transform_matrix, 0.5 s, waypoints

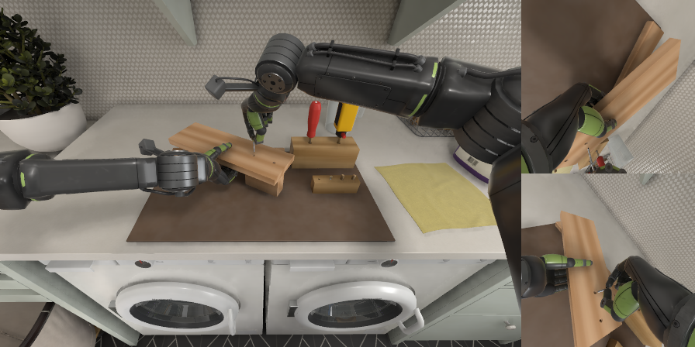R 563 16 147, 1 -2 -100, 94 34 0, 0, tips 18 35 106, 19 52 107, 6 44 70, -10 41 62, -22 39 57. L 592 91 93, 90 -44 2, -11 -18 98, 13, tips 14 -32 125, 23 -61 126, 4 -58 124, -12 -55 122, -27 -56 109. Base. Head 0 41. Camera 109 1 438, 75 0 -66, 0 -100 0
right matrix: -0.336 0.942 0.007 0.563 0.942 0.336 -0.016 0.016 -0.017 0.001 -1.000 0.147; gripper: 0.000; thumb: 0.018 0.035 0.106; index: 0.019 0.052 0.107; middle: 0.006 0.044 0.070; ring: -0.010 0.041 0.062; little: -0.022 0.039 0.057
left matrix: 0.426 -0.109 0.898 0.592 0.881 -0.177 -0.440 0.091 0.207 0.978 0.021 0.093; gripper: 0.013; thumb: 0.014 -0.032 0.125; index: 0.023 -0.061 0.126; middle: 0.004 -0.058 0.124; ring: -0.012 -0.055 0.122; little: -0.027 -0.056 0.109
base: 0.000 0.000 0.000
head: -0.001 0.719

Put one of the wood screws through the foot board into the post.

right matrix: -0.336 0.942 0.007 0.562 0.942 0.336 -0.015 0.017 -0.016 0.001 -1.000 0.141; gripper: 0.001; thumb: 0.018 0.037 0.105; index: 0.019 0.051 0.107; little: -0.021 0.039 0.057
left matrix: 0.425 -0.114 0.898 0.592 0.879 -0.183 -0.440 0.091 0.215 0.976 0.023 0.094; gripper: 0.000; thumb: 0.013 -0.056 0.116; index: 0.020 -0.040 0.117; middle: 0.004 -0.054 0.123; ring: -0.012 -0.053 0.120; little: -0.027 -0.055 0.109
head: -0.004 0.719
